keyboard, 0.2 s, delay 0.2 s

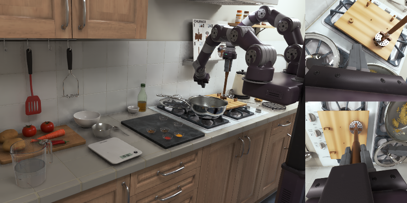R 530 299 1854, 1 100 -1, -67 0 -74, 23. L 371 409 1810, 33 68 66, 90 -1 -44, 0. Base. Camera 603, 2 29 96, 100 -6 0

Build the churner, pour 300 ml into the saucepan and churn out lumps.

R> z14
